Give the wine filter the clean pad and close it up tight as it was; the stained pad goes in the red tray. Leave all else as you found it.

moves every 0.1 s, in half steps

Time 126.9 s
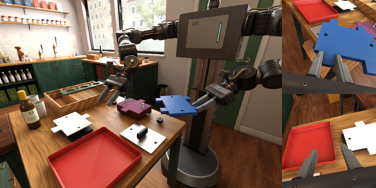C522 R458558372447559439424500565054e473496473 L554564368416555494492500600027e655494334

Re504564524 L500498500
Re508564522
R509502515e504554528
R529504538e497538538
R551506565498500502500
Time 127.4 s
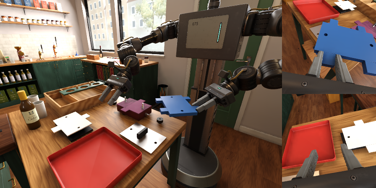C522 R460558374447559439424500565054e474510480 L554564368416555494492500600027e655494334

R564508584
R571512595496500502500
R573512597
R575516597
R573516593498500500500
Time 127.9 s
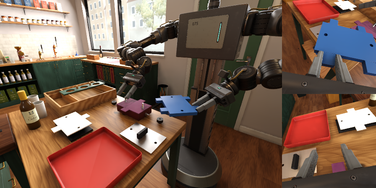C522 R476560396447557438424500565054e471517495 L554564368416555494493500600027e655494334

R573522595498502502500
R573524595498502502500e515548549
R575528595e511536537
R571534593498500502500e508518522
R560540578e506510502
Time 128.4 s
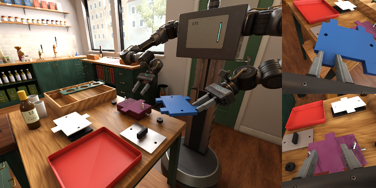C522 R494566420445555437424500565054e474525506 L554563368416555494492500600027e655494334

R542546553
R522538529
R511524513500500500500
hold
hold
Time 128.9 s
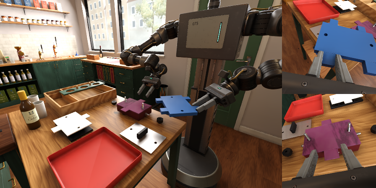C522 R500573427445554436424500565054e475526502 L554564368416555494492500600027e655494334

hold
R496520494
R491538489
R489544485e501470426
R491538489e501464430
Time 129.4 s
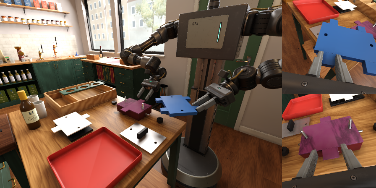C522 R498579426445554436424500565054e475523493 L554564368417555494492500600027e655494334

R494524494e501472454
R496510500
hold
hold
R500500500
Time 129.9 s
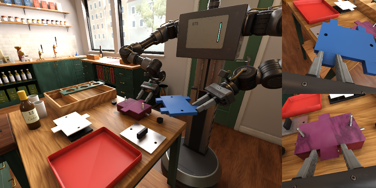C522 R497582425445554436424500565054e475520487 L554563368416555494492500600027e655494334

R500500498500500500460
R502500498500500500460
R500498500500500500460
R500500502500500500460
hold
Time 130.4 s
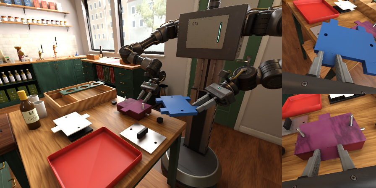C522 R497582425445554437424500565039e475520487 L554564368416555494492500600027e655494334

hold
R502488500
R502470500
R500452502
R500444502
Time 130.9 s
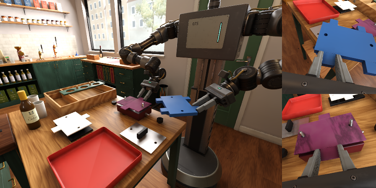C522 R497577424445555437425500566039e474522494 L554564367416555494492500600027e655494334

R493444486
R483448455500496500500
R475460434500494500500
R477478429500494500500
R481488435500494498500e475382396
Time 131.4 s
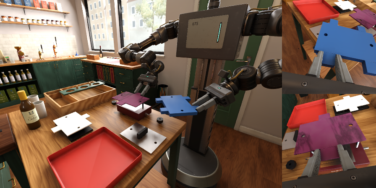C522 R493567414447555435423500563039e472519497 L554564368416555494492500600027e655494334

R478494439500494498500e480336385
R465496432502494500500e493334400
R458504419504494500500
R455502405502492500500
R457504397500490498500
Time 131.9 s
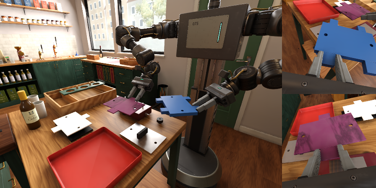C522 R485567396450556433420500560039e471489475 L554563368416555494492500600027e655494334

R457506395500490498500
R458508393500490498500
R461514394502490500500e523518460
R459516395502490500500e529536460
R459522397502492500500e535538455
